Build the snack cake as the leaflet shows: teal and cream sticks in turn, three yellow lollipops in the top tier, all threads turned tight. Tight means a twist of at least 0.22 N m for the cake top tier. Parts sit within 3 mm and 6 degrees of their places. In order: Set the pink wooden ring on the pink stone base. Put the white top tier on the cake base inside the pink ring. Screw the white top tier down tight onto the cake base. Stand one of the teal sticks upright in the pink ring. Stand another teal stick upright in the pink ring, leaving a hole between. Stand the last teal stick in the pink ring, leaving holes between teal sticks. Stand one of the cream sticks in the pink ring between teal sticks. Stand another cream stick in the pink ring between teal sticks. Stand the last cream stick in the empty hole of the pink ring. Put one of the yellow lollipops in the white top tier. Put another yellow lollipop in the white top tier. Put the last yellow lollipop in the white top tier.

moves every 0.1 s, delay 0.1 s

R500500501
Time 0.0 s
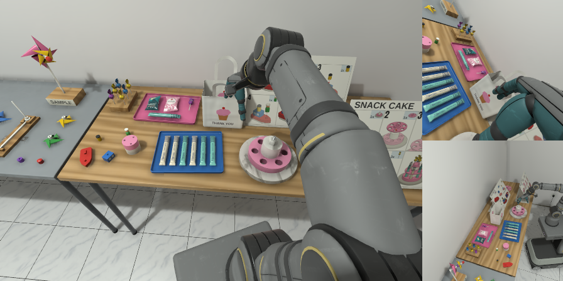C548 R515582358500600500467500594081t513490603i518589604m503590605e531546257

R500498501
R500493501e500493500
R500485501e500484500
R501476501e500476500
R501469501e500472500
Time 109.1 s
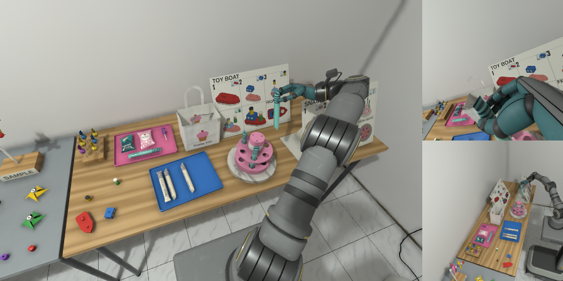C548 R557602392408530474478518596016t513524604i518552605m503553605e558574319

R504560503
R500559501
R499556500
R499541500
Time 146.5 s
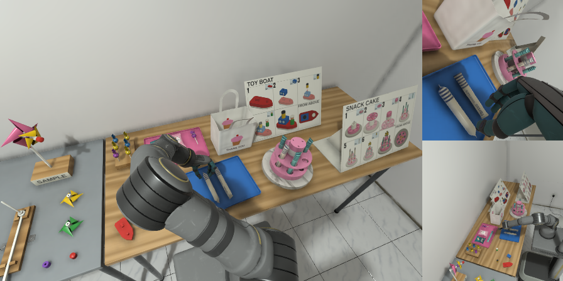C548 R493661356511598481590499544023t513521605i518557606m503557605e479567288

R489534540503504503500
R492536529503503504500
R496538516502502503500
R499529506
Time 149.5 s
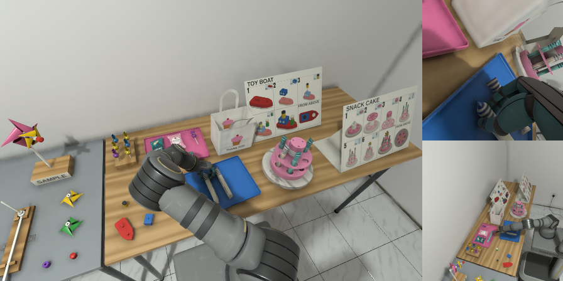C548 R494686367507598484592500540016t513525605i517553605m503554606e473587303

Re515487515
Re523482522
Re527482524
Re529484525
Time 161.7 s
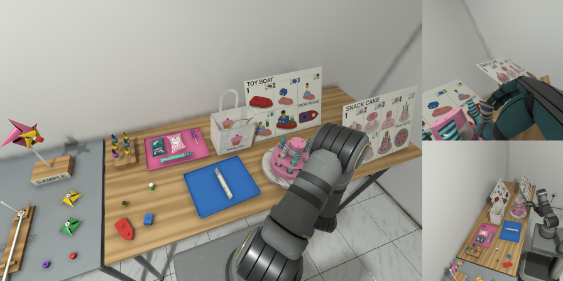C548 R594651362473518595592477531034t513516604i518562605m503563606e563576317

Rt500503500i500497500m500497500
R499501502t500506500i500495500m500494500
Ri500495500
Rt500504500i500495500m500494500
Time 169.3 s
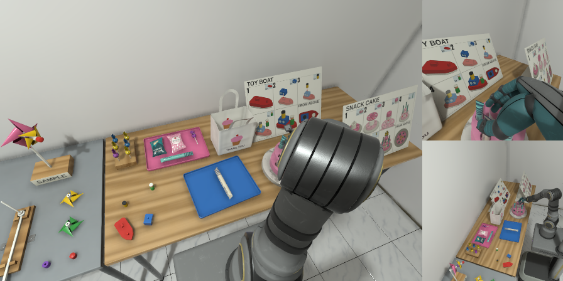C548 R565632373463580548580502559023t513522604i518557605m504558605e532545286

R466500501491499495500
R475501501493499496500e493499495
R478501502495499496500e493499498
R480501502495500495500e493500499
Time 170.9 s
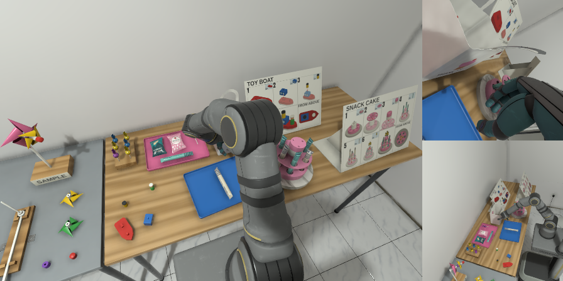C548 R515655376525595480585489552023t513521604i518557605m504558605e516559315

R478564501486516486500
R488559499492510492500
R496541499
R499522499499502499500
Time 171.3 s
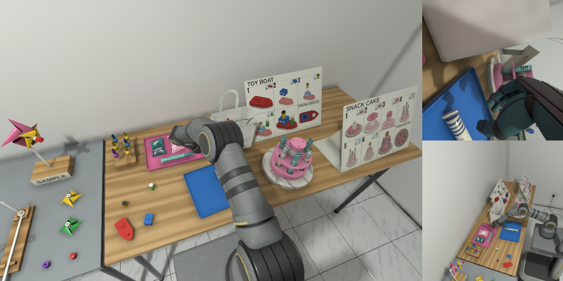C548 R508675375534585461590482539023t513521604i518557605m504558605e505586331

hold
R501502500
hold
hold
hold
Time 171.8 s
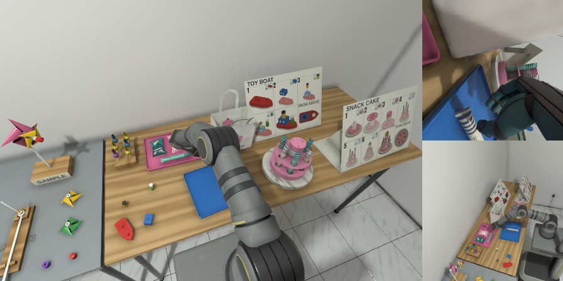C548 R508678375534585460590482539023t513521604i518557605m504558605e504592332

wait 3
R498504495
R496509490499499501500
R496513490
R498515493
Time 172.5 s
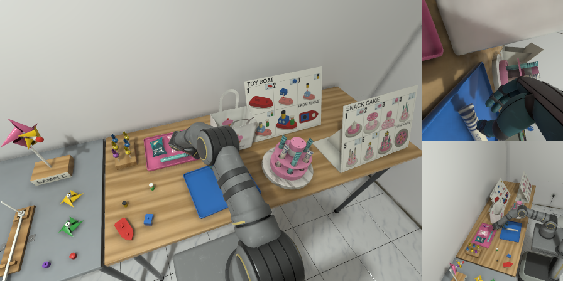C548 R507680374534585460590482539023t513521604i518557605m504558605e503592332

R499516497
R500515499
R500511500
hold
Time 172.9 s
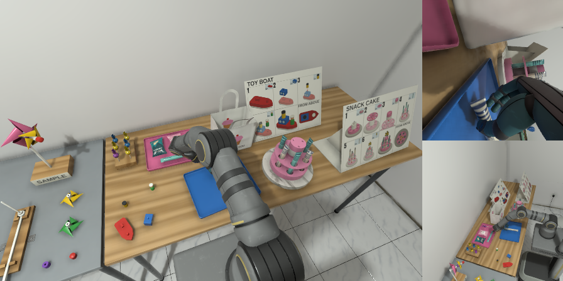C548 R507685372534585460590483539023t513521604i518557605m504558605e502594332

hold
Rt500502500i500498500m500498500
Rt501504500i500496500m500495500
R501501500i500496500
Rt501503500i500495500m500495500
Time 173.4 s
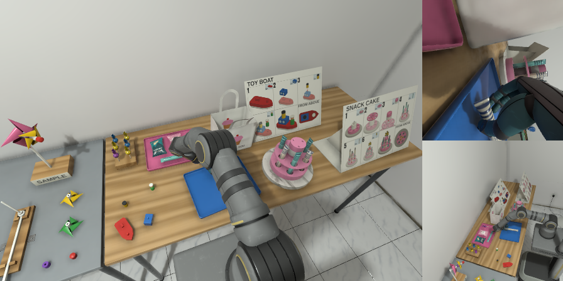C548 R507686372534585460590483539020t512523604i518555605m504556605e502595332

Rt501498500i500499500m500497500
Rt501503499i500498499m500499499
Rt502508498i500496498m500499499
Rt502510498
Ri499496499m500498499
Rt502508498i499495499
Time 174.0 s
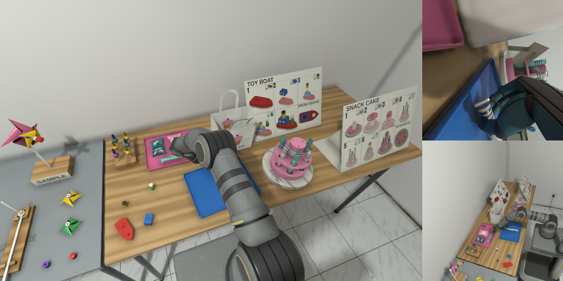C548 R507686372534585460590483540015t512525604i518553605m504553605e502596332

Rm500497499
Rt502506499i500495499
Rt501504499i500496499m500498499
Rt501505499
Rt502506499
R501493500t502505499
R501480500t502506499
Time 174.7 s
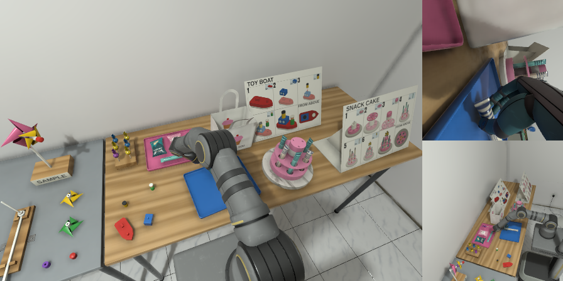C548 R507686372534585460590483540015t512525604i518553605m504553605e502596332

R497466498497499502500t501505499m500498500e507474495
R491456493491497505500m500499500e512468494
R483453486483495509500t500506498m500499500
R476454480475492514500t500507498i500495499
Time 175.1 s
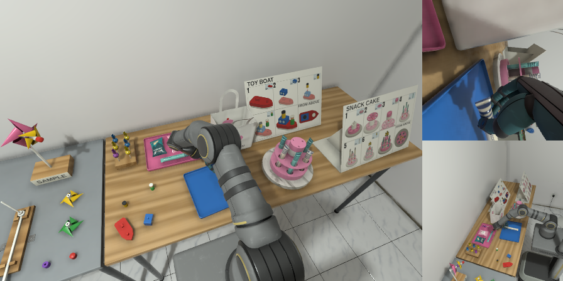C548 R505676371532584456590488542015t512525604i518553605m504553605e504589331

R470456475470490519500t500508497i500495498m500498499
R468457473468488523500t501508498
R467458472469486525500t501508498i500494498m500497499
R468459473471485527500
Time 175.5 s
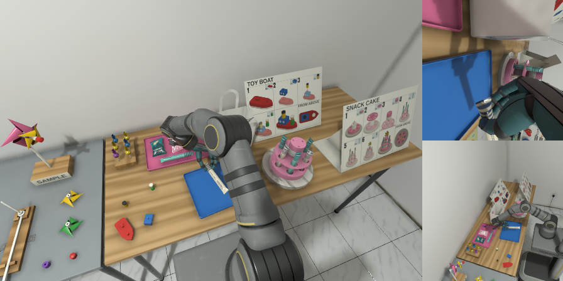C548 R495661363522572435584520551015t512525604i518553605m504553605e508580329

R468460473472484528500
R469462473474483529500
R469462474476482530500e518488496
R470463474477481531500
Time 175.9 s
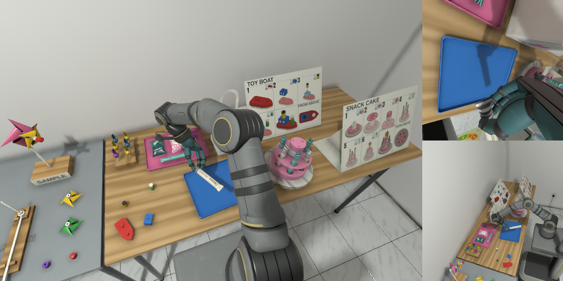C548 R485648353516556419562558552014t512525604i518553605m503552605e513573326

R470464475479480532500
R470464475481480533500
R471465475483479533500
R471465475485479534500
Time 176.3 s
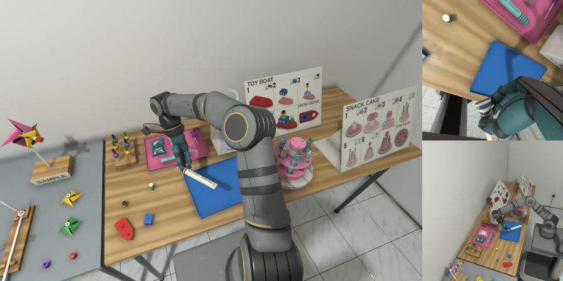C548 R475636345518542411526585546014t512525604i518553605m503552605e518570325

R472466476486478534500
R472466476488478534500
R473466477490478535500e513500501
R473466477491478535500
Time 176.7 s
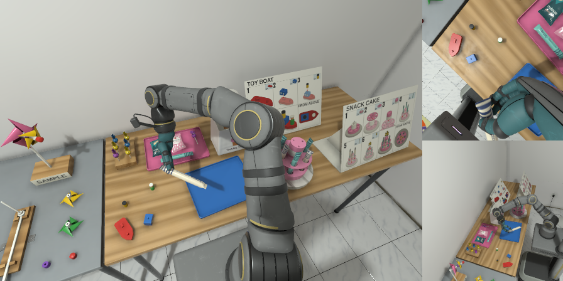C548 R466625337526537411482592534015t512525604i518553605m503552605e522568324

R474466477492478535500
R474467477494478535500
R474467477495478536500
R475467477497478536500
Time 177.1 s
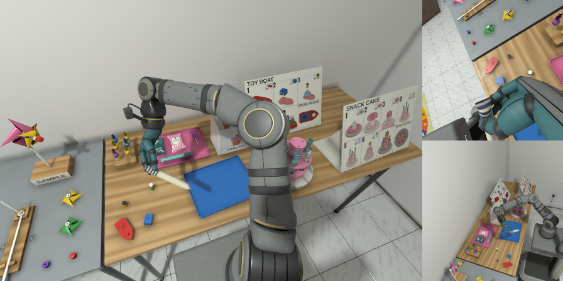C548 R458615329533542415441579517014t512525604i518553605m503552605e526568324

R476467477498479536500
R476468477499479536500e507509507
R476470477499479536500
R475472476499479537500
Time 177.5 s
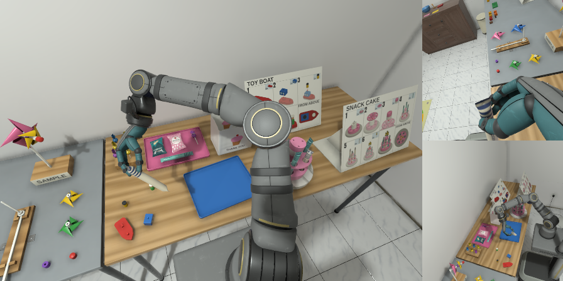C548 R450605322533554423413550497014t512525604i518553605m503552605e528569325

R473477474499479536500
R470484472498479536500
R474490475498482530500
R483495484498489519500t501507499i499495499m500498500
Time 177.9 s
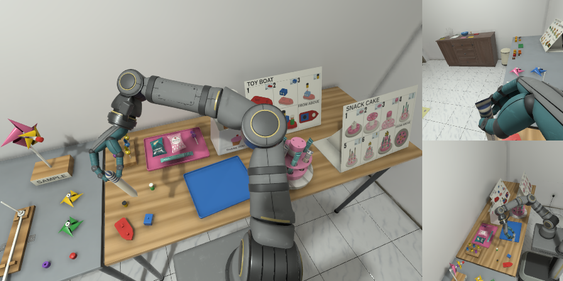C548 R440599314527565429404512475014t512525604i518553605m503552605e527574329

Rt501506499i499496499
hold
R500499500499500501500
hold
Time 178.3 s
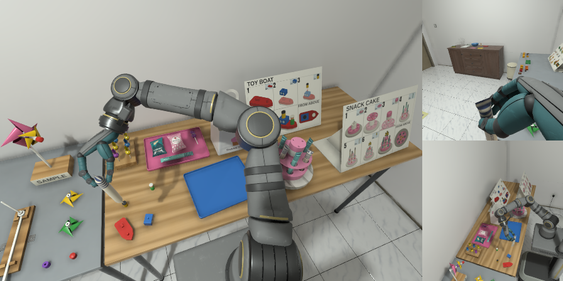C548 R437598311524567430405501468015t512525604i518553605m503552605e524577331

hold
B501496500
R501500500 B502490500
B503482500
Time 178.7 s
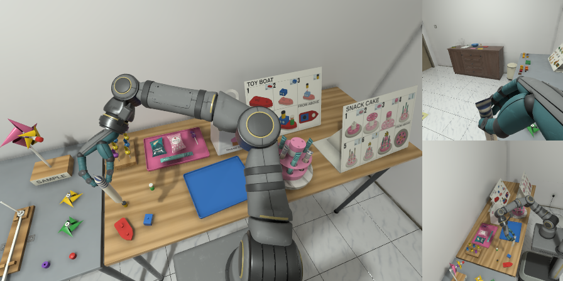C548 R437598311524567430405501468015t512525604i518553605m503552605e525578331

B504475500
B505467500
B506460500
B507454500
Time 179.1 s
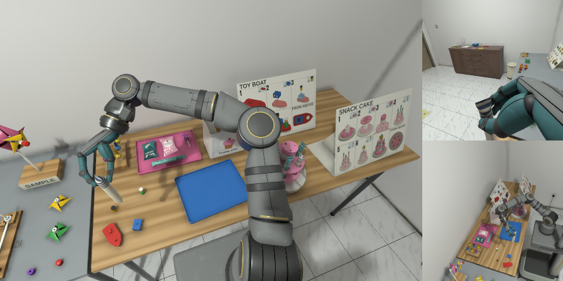C548 R438598311524567430405501468015t512525604i518553605m503552605e523578330

B508449500
B509444500
B510439500
B511435500
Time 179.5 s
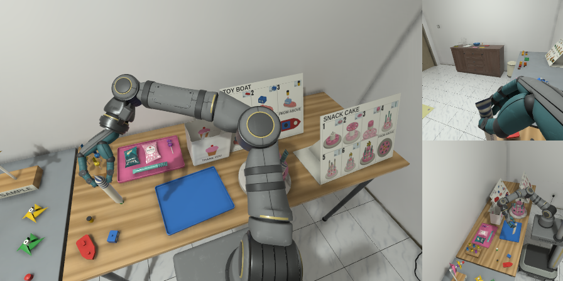C548 R437598311524567430405501468015t512525604i518553605m503552605e522578329

B511431500
B512429500
B512427500
B512427500
